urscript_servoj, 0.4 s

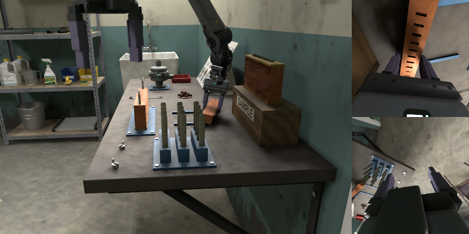R joints 16 -8 -32 86 7 -104 25, 463 2 315, 0 0 -100, 0 -100 0, 94. L joints 26 48 -103 31 -23 27 -147, 200 599 32, -10 -12 -99, -84 -52 15, 50. Torso joints 760. Base. Camera 903 -254 374, -69 64 -33, 68 73 -2
servoj([0.2768, -0.1381, -0.5519, 1.5001, 0.1297, -1.8090, 0.4403]) # right
rq_move(0) # right
servoj([0.4460, 0.8445, -1.7968, 0.5388, -0.3980, 0.4675, -2.5699]) # left
rq_move(119) # left
set_torso([0.760])
set_base([0.000, 0.000, 0.0000])

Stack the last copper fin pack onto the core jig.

servoj([0.4457, 0.8438, -1.7969, 0.5373, -0.3975, 0.4681, -2.5697]) # left
rq_move(176) # left
set_base([0.000, 0.000, 0.0001])
